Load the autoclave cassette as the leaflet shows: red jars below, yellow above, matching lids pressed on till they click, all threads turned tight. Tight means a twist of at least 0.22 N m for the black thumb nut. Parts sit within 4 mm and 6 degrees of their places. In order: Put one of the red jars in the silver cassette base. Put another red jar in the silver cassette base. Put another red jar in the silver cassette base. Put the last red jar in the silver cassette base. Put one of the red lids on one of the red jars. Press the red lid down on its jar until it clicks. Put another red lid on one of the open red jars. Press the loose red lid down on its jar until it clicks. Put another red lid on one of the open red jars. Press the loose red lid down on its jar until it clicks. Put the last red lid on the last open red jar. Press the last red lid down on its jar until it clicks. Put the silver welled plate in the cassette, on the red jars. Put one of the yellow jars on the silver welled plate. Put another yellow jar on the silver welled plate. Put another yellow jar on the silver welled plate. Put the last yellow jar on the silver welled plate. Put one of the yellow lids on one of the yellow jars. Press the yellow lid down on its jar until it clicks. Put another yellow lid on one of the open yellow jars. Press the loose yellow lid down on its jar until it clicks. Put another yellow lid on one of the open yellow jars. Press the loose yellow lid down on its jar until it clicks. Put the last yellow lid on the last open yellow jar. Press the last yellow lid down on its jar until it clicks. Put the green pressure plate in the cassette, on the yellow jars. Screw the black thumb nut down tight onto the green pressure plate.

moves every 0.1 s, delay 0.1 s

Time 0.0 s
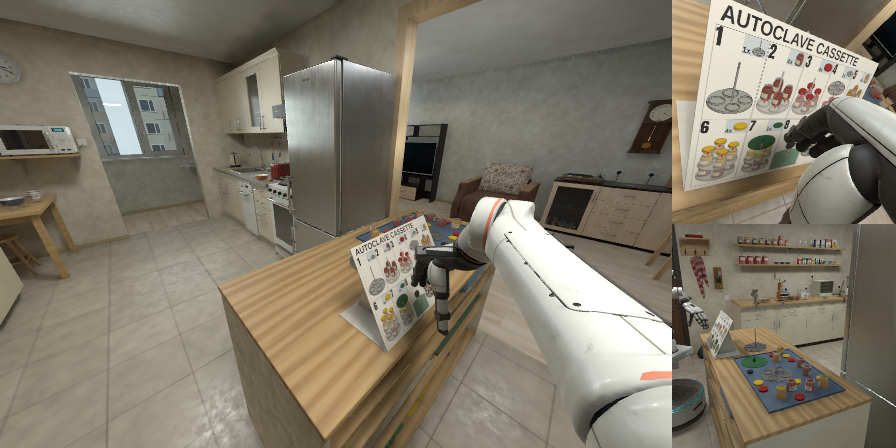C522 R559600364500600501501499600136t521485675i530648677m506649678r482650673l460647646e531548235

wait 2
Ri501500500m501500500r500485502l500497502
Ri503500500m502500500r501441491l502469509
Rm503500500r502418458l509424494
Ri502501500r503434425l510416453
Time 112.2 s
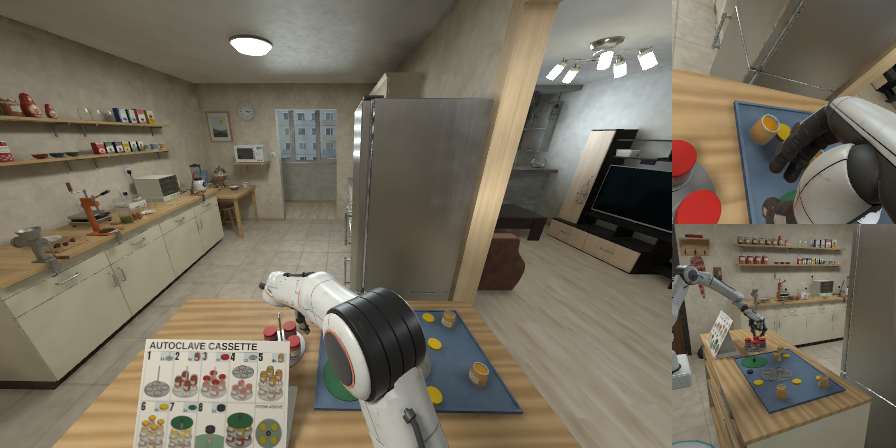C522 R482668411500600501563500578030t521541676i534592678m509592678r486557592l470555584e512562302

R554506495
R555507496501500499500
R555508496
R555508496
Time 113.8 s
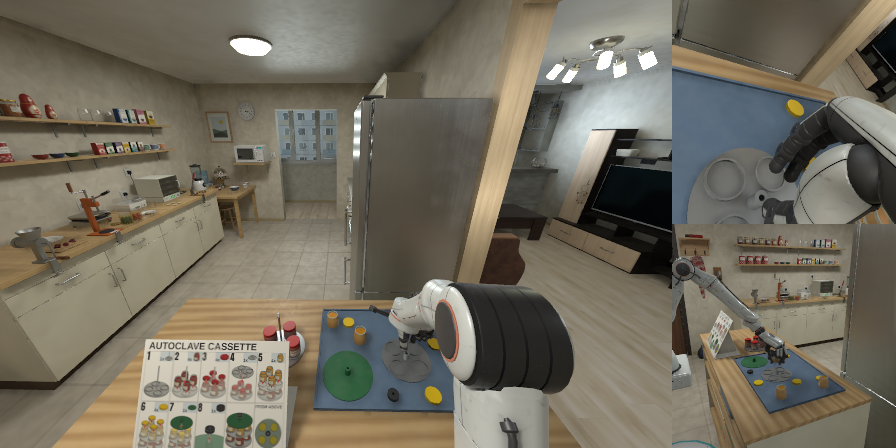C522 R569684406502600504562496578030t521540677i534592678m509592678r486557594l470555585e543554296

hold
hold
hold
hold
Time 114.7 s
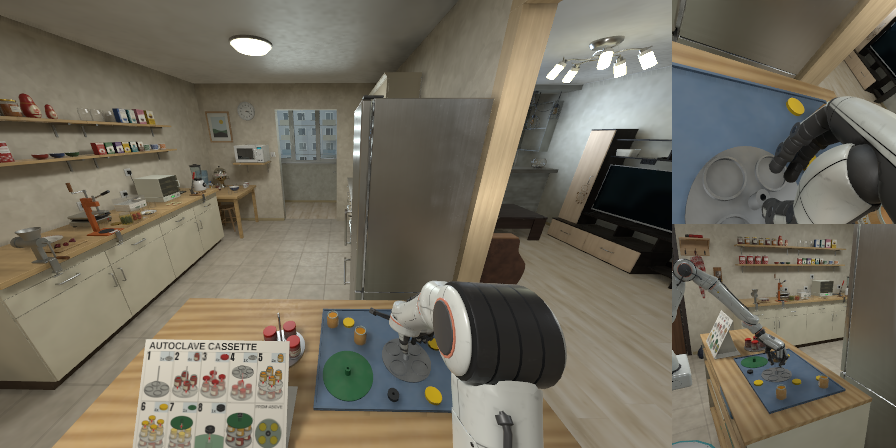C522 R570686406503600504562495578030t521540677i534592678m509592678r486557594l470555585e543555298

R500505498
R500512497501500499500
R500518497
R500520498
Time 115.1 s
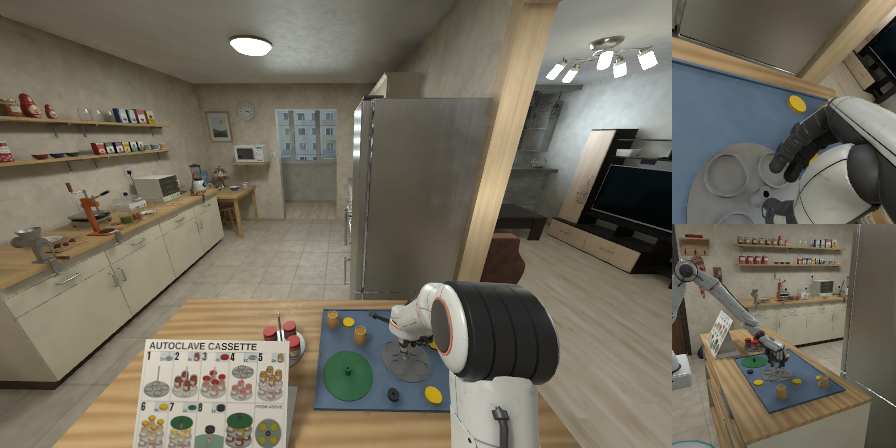C522 R570689406504600505562494578030t521540677i534592678m509592678r486557594l470555585e543555299

R500519499
R500515499t500503500i500497500m500498500
R500508499t500505500i500495500m500495500
R500503499t500505500i500494500
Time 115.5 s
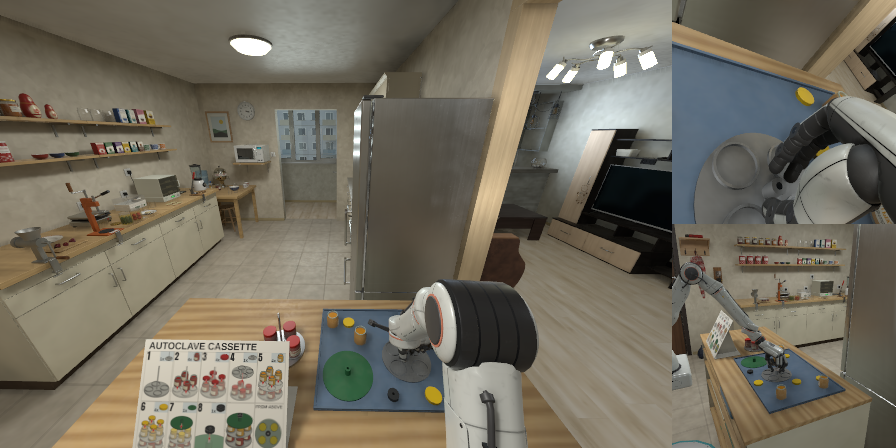C522 R570697406504600505562494578027t521542677i534590678m509591678r486557594l470555585e544559305

Rt500504500i500494500m500495500
R501500499t500504500i500494500m500495500
Rt500504500i500494500m500495500
Rt500501500i500499499m500495500
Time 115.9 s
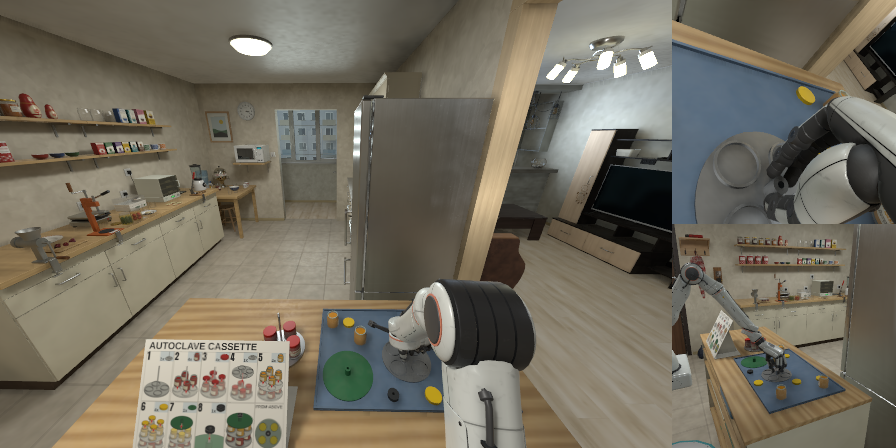C522 R570698406504600505562493578015t521547677i534583679m509584678r486557594l470555585e544559305

Rt500499500m500495500
Rt500506499i499495499m500499499r500500499l501500499
R500498499t501513496i498491498m500497497r500500496l501500496
R498491499t502516495i498490498m499495497
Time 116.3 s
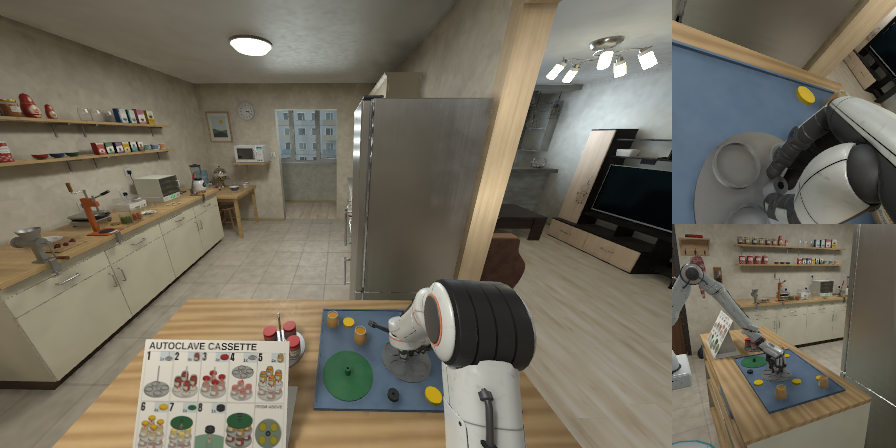C522 R570698406504600505562493578013t521547677i534582678m509582678r486557593l470555584e544559305

R496482499r500500496l501501496
R487469500500499500500t502516495m500494497r500500496l501501496
R476461501500498500500t501517495i498489496m500493497r500500496
R464462503500497500500t501518494r500501496l500501497
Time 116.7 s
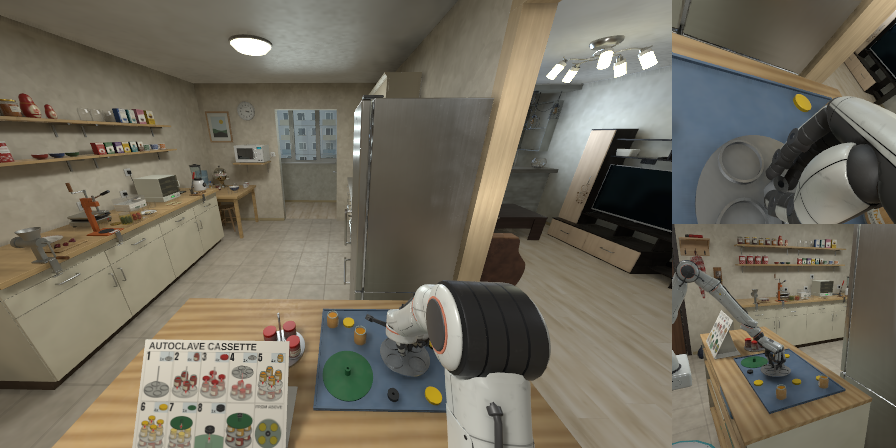C522 R566689406504600505562493578010t522550676i534581679m509581677r486557587l470557579e542556301

R456468504500496500500m500492497r500501496l500501497
R452474504500496500500i497489496r499501496l500501497
R451476504499496501500r499501496l500501497
R451476504499496501500
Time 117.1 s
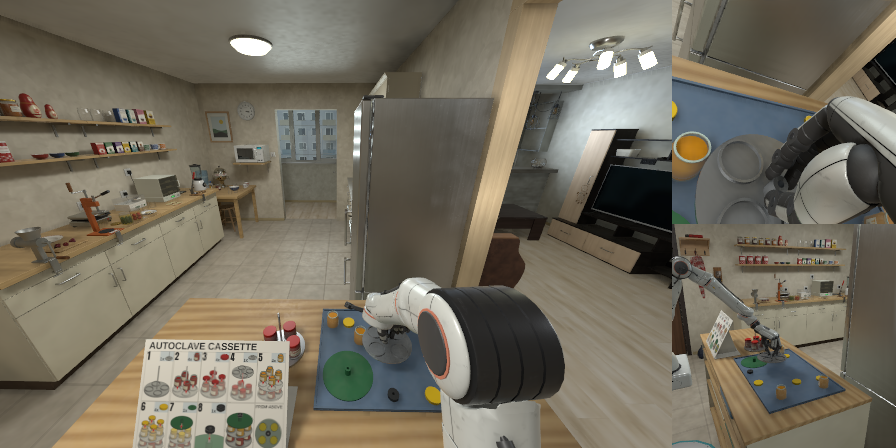C522 R547676408504600506558493581009t522550676i535580679m509581677r486558583l470558575e537552293

R450475504500495501500t500518494r500502498l500501498
R451476503500495501500
R451476503500495501500
R452476504500496501500r499502499
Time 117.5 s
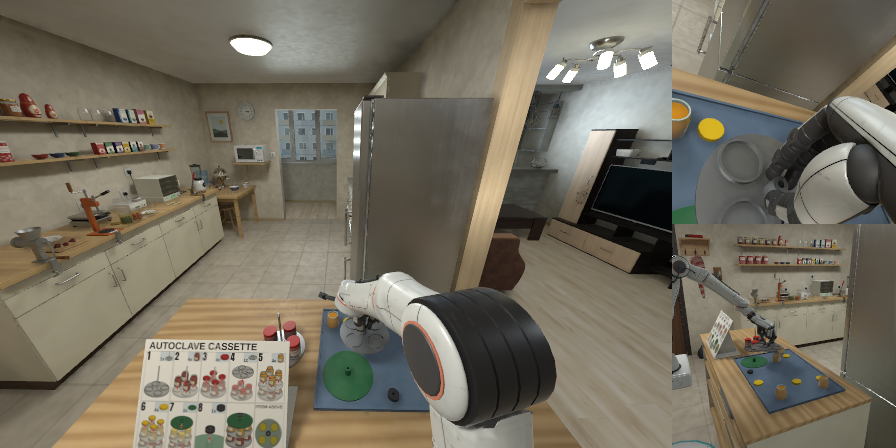C522 R525667410503600506552493585009t522550676i534580679m509581678r486559580l469559572e532551290

R451476504500496501500
R451476504500495500500
R452476503500495500500
R453475503500496501500
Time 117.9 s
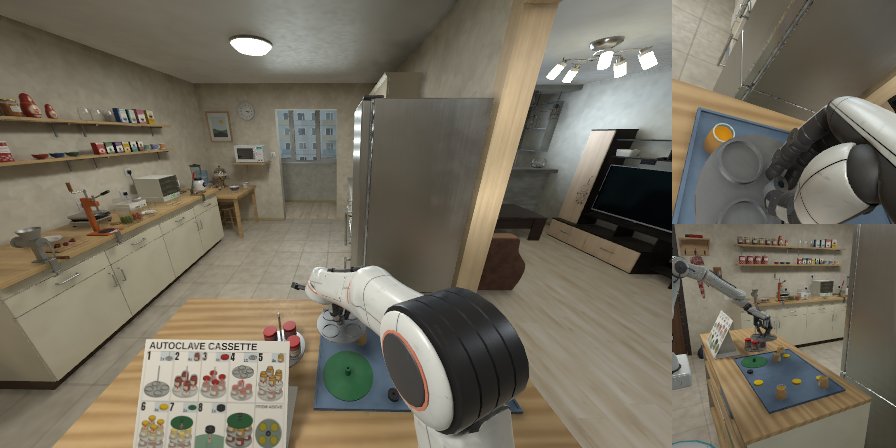C522 R504657412503600506547493588009t522550676i534580679m509581678r485561579l469559572e527552289

R453476504500496501500
R452476504500496501500
R452476503500496501500
R452477503500495501500
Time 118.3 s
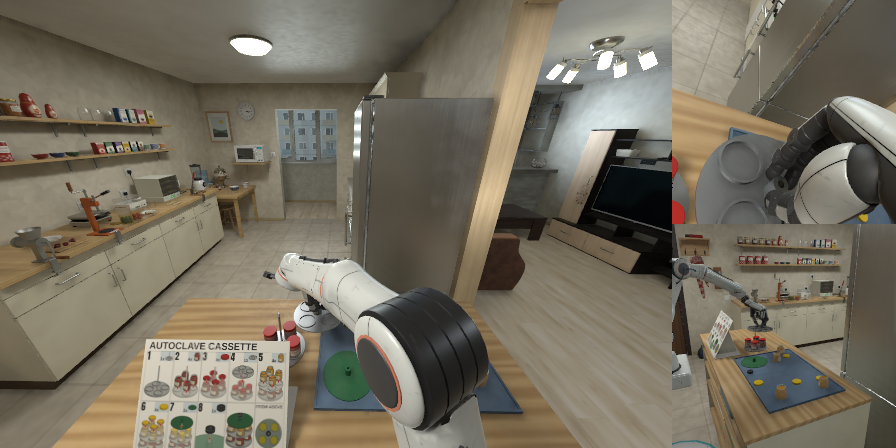C522 R482647414503600506542494591009t522550676i534580679m509581678r485561579l469559572e521554292

R452479504500495501500
R450483504500496501500
R450489504500496501500
R456504503500496501500
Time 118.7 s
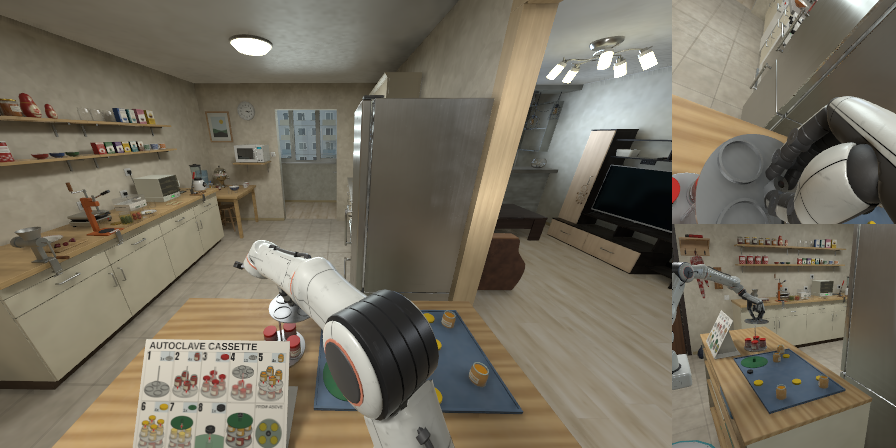C522 R460640416502600505536494593009t522550676i534580679m509581678r485561579l469559572e513558296

R465516502500496501500
R480520501
R493517500
R500509499
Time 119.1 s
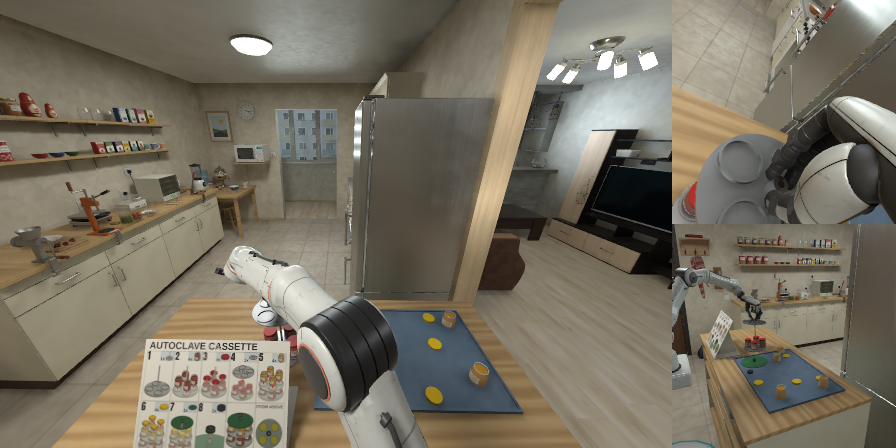C522 R447647417502600505532495595009t522550676i534581679m509581678r485561579l469559572e505565301

R502502499501500501500
hold
hold
hold
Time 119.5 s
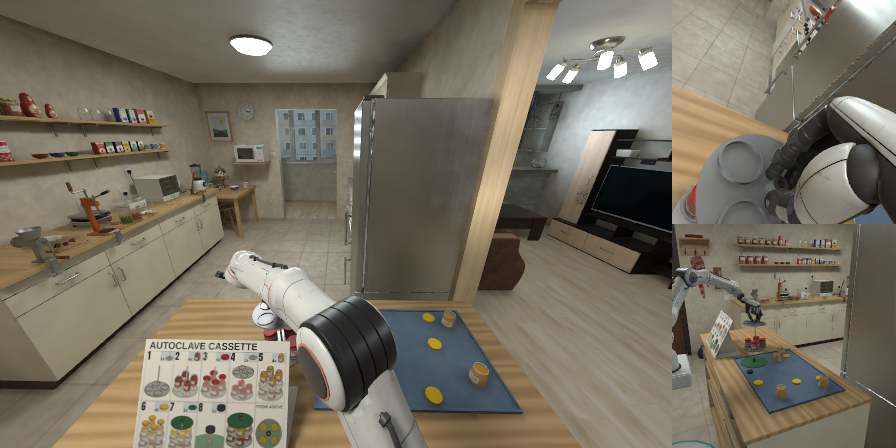C522 R447649417501600506532494595009t522550676i534580679m509581678r485561579l469559572e504565301

hold
hold
R502497498
hold
hold
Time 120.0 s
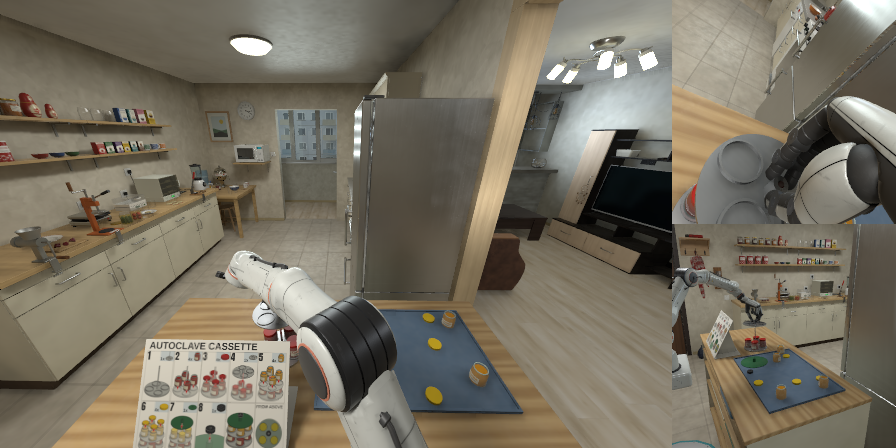C522 R447649417501600506532494595009t522550676i534580679m509581678r485561579l469559572e504565301

hold
R501499499501498500500
R501501498502494501500
R502502498503491501500
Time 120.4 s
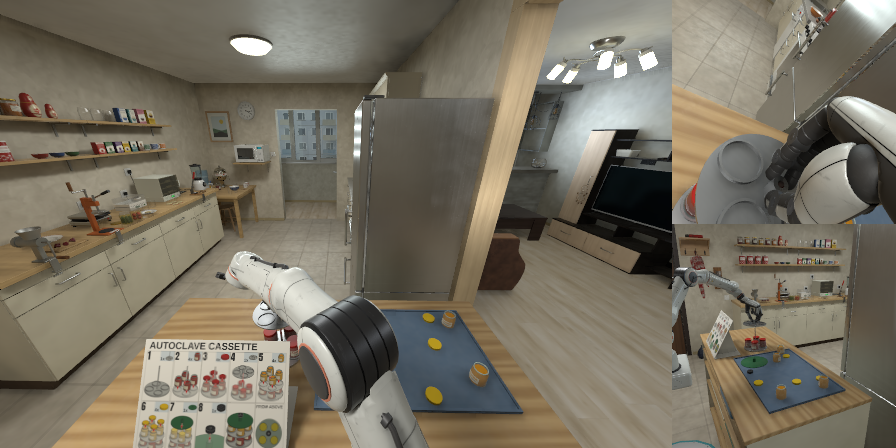C522 R447649417501600507529493595009t522550676i534580679m509581678r485561579l469559572e505565301

R502502498503490501500
R501502499503492501500
R501502499t499517495m499492496
R502502499
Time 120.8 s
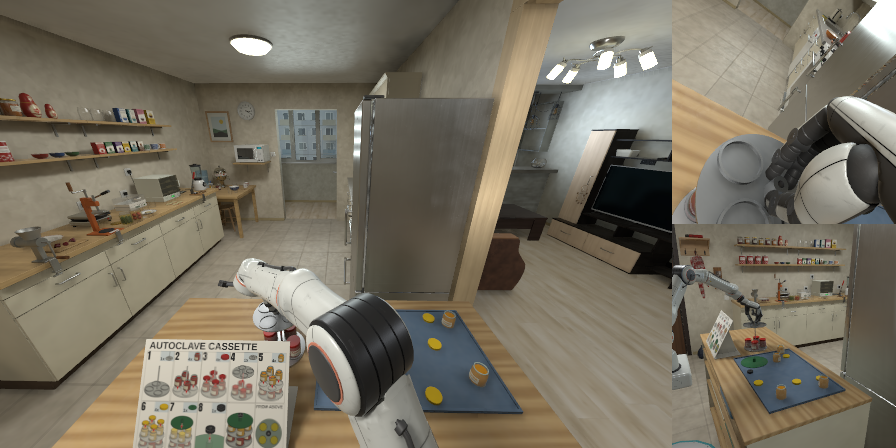C522 R447651417499599511517490598009t522550676i534580679m509581678r485561579l469559572e508562299

R502503499
R501503499
R501503498
R501501498
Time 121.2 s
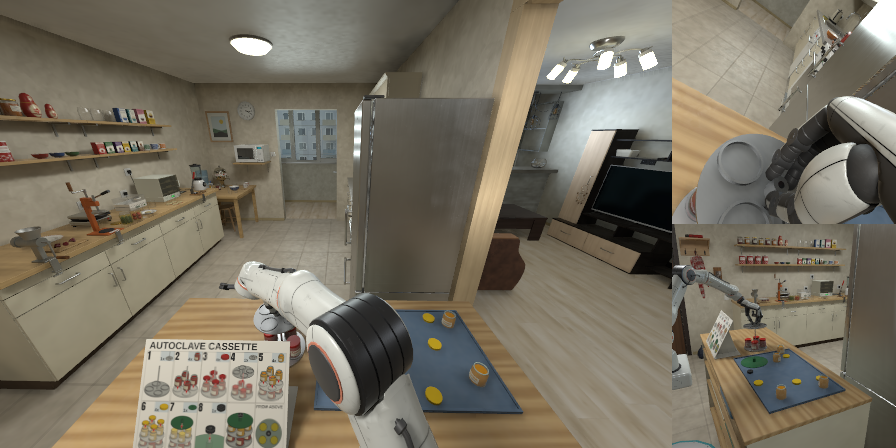C522 R447653417499599511517490598009t521550676i534580678m508581677r485561579l469559572e508562299

hold
hold
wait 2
R501503499
R501509499
